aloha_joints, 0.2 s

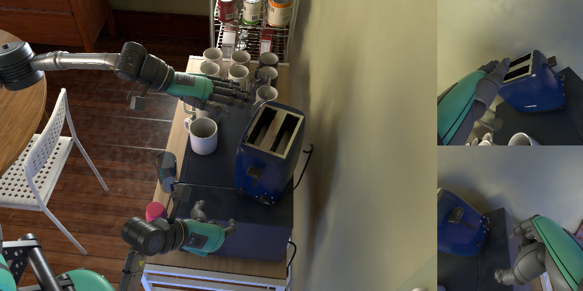R joints 9 35 -2 133 19 -87 112, 497 -255 320, 62 51 -59, 41 -86 -31, 41, tips 15 8 125, 15 86 126, 6 43 74, -10 40 66, -21 39 59. L joints 87 17 -70 81 -120 56 -154, 603 -95 424, 24 -20 -95, -74 60 -31, 30, tips 55 -104 75, 27 -144 97, 4 -153 102, -18 -144 98, -40 -123 85. Torso joints 321. Camera 241 -588 1105, 38 48 -79, 79 -62 0
[1.521, 0.299, -1.218, 1.409, -2.101, 0.979, -2.692, 0.31, 0.055, -0.104, 0.075, 0.027, -0.144, 0.097, 0.004, -0.153, 0.102, -0.018, -0.144, 0.098, -0.040, -0.123, 0.085, 0.163, 0.617, -0.032, 2.317, 0.324, -1.521, 1.958, 0.43, 0.015, 0.008, 0.125, 0.015, 0.086, 0.126, 0.006, 0.043, 0.074, -0.010, 0.040, 0.066, -0.021, 0.039, 0.059, 0.321]

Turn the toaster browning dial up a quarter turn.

done
